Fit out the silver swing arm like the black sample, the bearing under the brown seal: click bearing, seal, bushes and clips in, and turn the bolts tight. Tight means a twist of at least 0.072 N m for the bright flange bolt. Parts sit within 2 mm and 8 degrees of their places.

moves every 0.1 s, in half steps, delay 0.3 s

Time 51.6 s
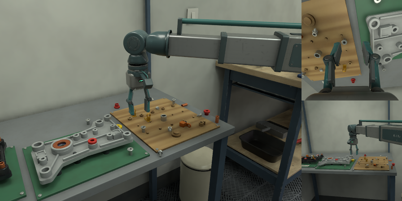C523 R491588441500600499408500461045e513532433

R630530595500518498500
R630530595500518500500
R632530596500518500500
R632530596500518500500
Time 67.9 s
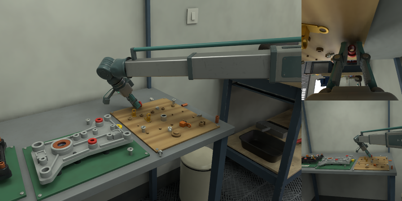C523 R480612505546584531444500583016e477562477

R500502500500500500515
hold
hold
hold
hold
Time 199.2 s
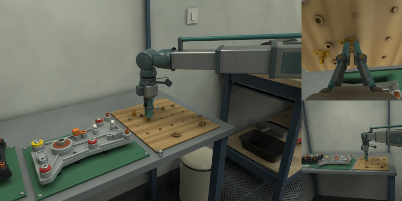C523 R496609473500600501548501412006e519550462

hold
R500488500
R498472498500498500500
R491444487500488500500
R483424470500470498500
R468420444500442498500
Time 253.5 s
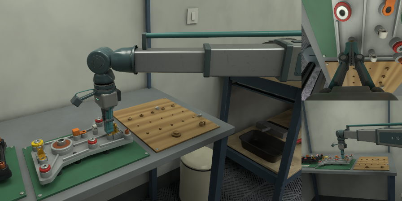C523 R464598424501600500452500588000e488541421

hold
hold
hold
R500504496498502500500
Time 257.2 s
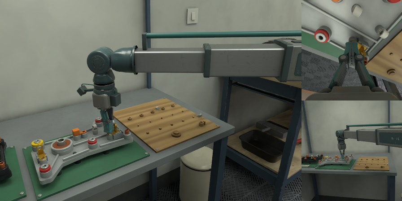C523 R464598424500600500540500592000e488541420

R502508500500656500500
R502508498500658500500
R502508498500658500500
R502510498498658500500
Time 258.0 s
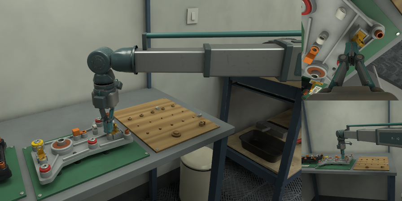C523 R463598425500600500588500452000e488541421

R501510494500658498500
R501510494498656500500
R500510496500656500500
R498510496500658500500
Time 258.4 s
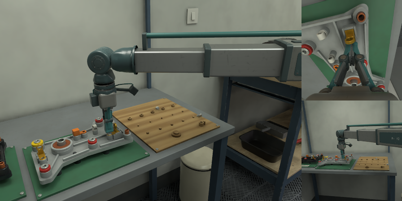C523 R464598425500600501520501402000e488541421

R498510496500658500500
R498510496500658500500
R498510498500658500500
R498510498500650500500
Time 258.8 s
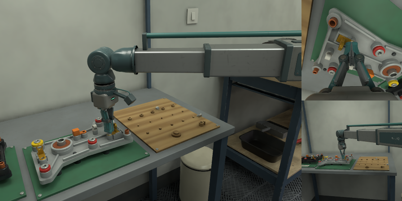C523 R464598424501600500447501415000e488541421

R500510498500610500500
hold
R500510500500526500500
hold
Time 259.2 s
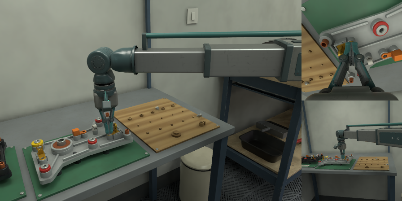C523 R464598424501600500401501483000e488541421

hold
hold
R500502500
R500494500498496500500
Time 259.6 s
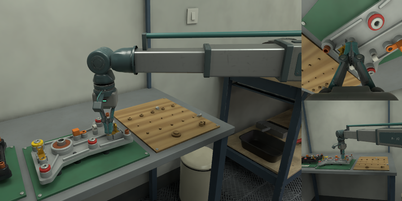C523 R464598424500600500400500501000e488541420

R500492500498460500500
R500492500500418500500
R500496500500384500500
R500500500500370500500
R500500500500364500500
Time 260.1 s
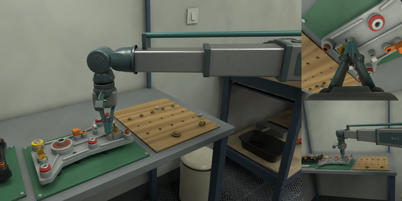C523 R464598424501600500400500490000e488540421

R500500500500364500500
R500500500500362500500
R500500500498362500500
R500500500498362500500
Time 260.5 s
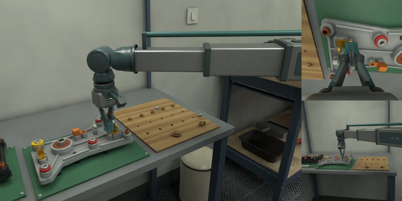C523 R464597424500600500432500427000e488540421

R500500500498364500500
R500500500500364500500
R500500500500364500521
R500500500500362500500
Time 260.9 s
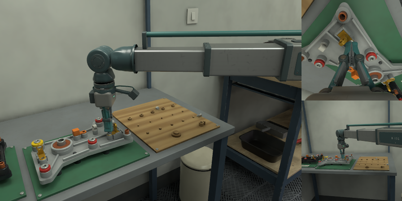C523 R464597424500600500512500401000e488540421

R500500500500370500500
R500502498500404500500
hold
R500508496
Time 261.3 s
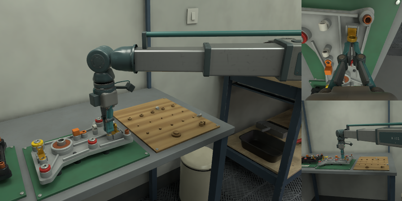C523 R464597424501600500577499436013e488540421

R500512498
R500514498
R500512500500500500487
hold
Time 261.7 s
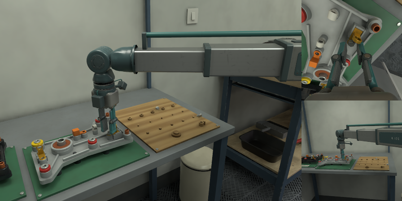C523 R464598424501600500590500456021e488540420

hold
hold
hold
hold
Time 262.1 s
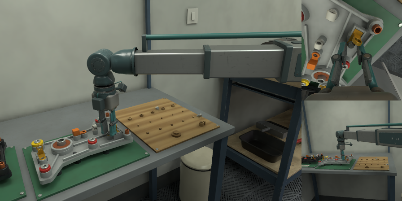C523 R463600424500600500590500456014e488542420

R502502500500502500500
R502502500500512500495
R502502500500524500500
R500502500500544500500
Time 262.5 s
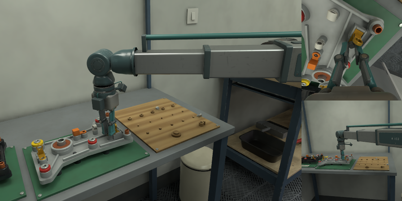C523 R463600424500600500590500456012e488542420

R500502500500554500500
R500502500500546500500
hold
R502502500498512500504
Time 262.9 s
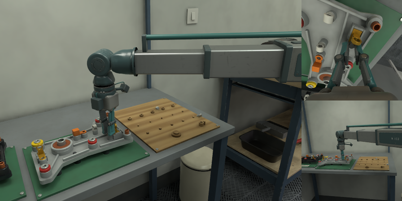C523 R463599424500600500579500439011e488542420

hold
hold
hold
R502502498500502498500
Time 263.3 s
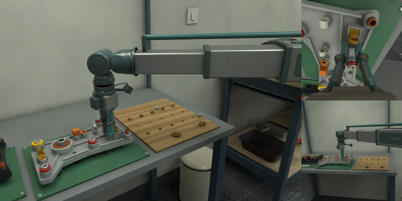C523 R463599424500600500572500431011e488542420

hold
hold
hold
R502502500500524500500
R502502500500548500500
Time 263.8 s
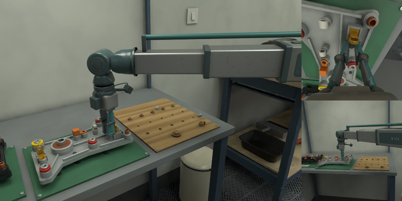C523 R463599424500600500572500431011e488542421

R500502500500570500500
R500502500500574500500
R500502500500556500500
R500502500500532500490
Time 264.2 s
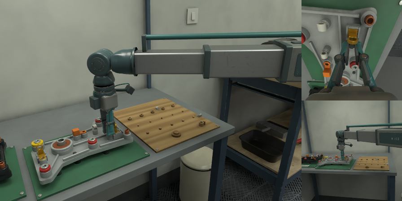C523 R463599424500600500561500421012e488542421

hold
hold
hold
hold
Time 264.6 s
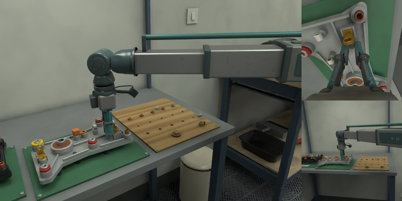C523 R463599424500600500537500407012e488542421

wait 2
R500502498498502498510
R500502498498502500508
hold
R500502498500500500500
hold
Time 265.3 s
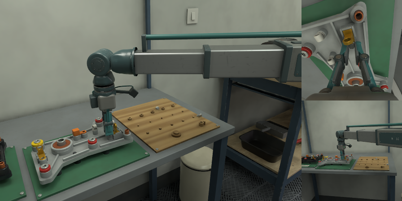C523 R463599424500600500535500406012e488542421

R500502500
hold
hold
R500492500
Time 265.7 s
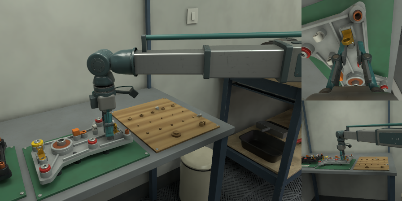C523 R463600424500600500535500406020e488542420

R500478500
R502452502
R506418505
R526396517500504500500
R556390537500510500500
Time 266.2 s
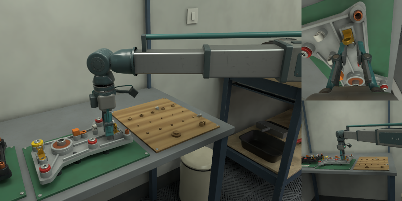C523 R463599424500600500535500406020e488541421

R588416558500518500513
R614460576500522500500
R627504585500524500500
R635532588500524500500
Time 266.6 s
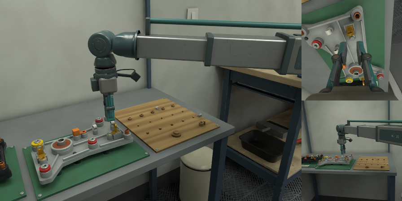C523 R467584426500600500534500406020e491528423

R635544590500524498500
R635548590500524498500
R633548590500524498500
R635550588500526500500
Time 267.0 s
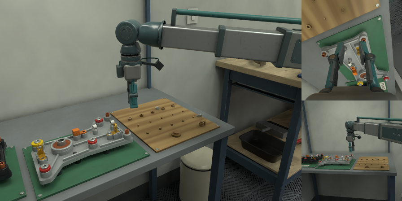C523 R489582441500600500520500402033e516527436

R635548588500526500500
R635548588500526500500
R635548590502524498500
R635548590502524498500
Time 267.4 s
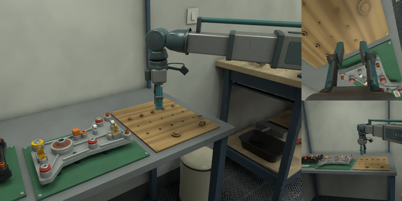C523 R508589454500600500508500400033e531533445

R629548585502524498500
R622544580500522500500
R601536566500518500500
R575526549500514500500
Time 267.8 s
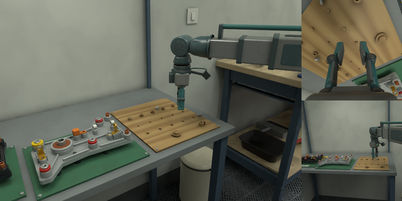C523 R530597468500600500493500400033e552539456

R545516529
R522508515
hold
hold
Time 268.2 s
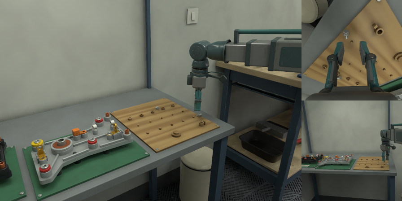C523 R549603480500600499481499402033e570545466

hold
hold
R498512500502504500500
R496524500502506500500
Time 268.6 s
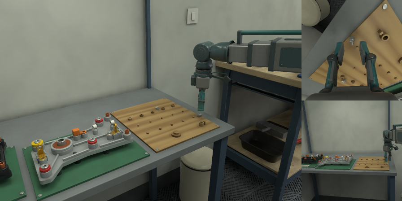C523 R551604481500600500481500402033e571545467

R496540500
R498546500500504500500
R498540500500504500500
R500528500
hold
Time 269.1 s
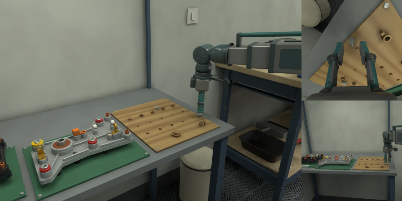C523 R551607481500600500478500402033e571548466

hold
hold
R500500500500500500467
hold
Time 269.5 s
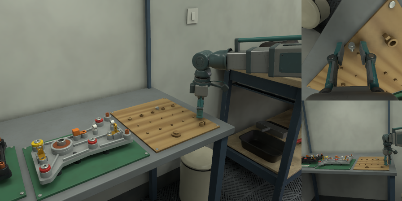C523 R550613481500600500477500403033e570552466

hold
hold
hold
hold
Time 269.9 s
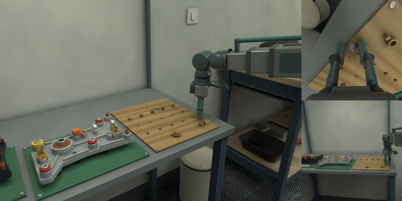C523 R551613481500600500477500403023e570553466

hold
hold
R500490500
R498474498500496500500
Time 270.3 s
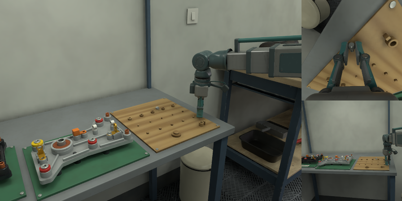C523 R550613481500600500477500403015e570553466

R491450487500482500500
R479432471500462500500
R465438452500436500500
R453458434500414500500
